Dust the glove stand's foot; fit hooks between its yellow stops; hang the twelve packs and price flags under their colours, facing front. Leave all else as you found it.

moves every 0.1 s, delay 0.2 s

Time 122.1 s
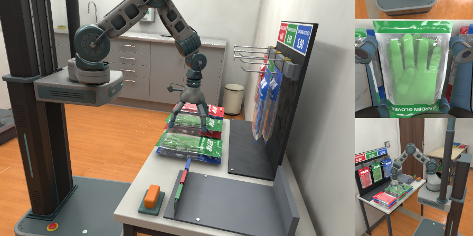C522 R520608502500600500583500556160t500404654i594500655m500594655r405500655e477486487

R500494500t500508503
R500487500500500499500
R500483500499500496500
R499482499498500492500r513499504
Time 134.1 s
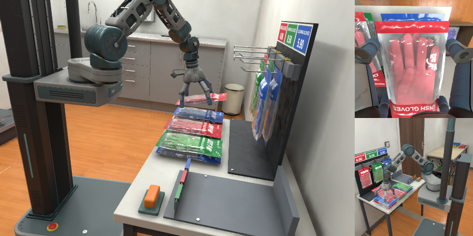C522 R530593542530595495579478557160t500407655i590500656m500591656r409500656e471482511

R509481498496500481500i493499502m499491502r510499503
R510482498496501481500i493499502m499492502r510499503
R511483498495501481500t500506502i493498502m499492503r510498503
R511484498495500481500i493498502m499492503r510498503
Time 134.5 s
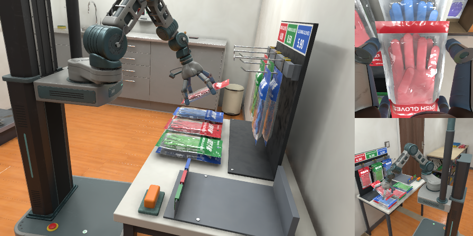C522 R535585541555583490571460558160t500408655i590500656m500591655r409500656e464480514

R512484498495500481500i493498502m499492503r510498503
R512485497496500481500i493498502m499491503r510498503
R513486497496500481500i493498502m499491502r510498503
R513487496495500481500i493498502m499492502r510498503
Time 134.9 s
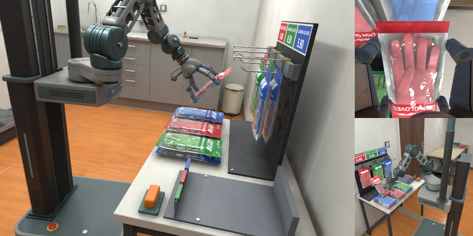C522 R540577540575564486558446561160t500408655i590500656m500591656r409500656e461483520

R512487497495501482500i493498502m499492502r510498503
R510488498496500484500i493498502m499492503r510498503
R508491498497500487500i493498502m499492503r510498503
R507493498498500491500i493498502m499492503r510498503
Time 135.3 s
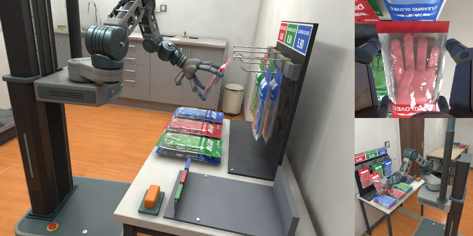C522 R546571539589543483543436564160t500408655i590500656m500591655r410500656e461490527

R504496500499500495500i493498502m499492503r510498503
Ri494498502m499492502r510498503
R500500499500500499500i494498502m499492502r510498503
Ri494498502m499492502r510498503
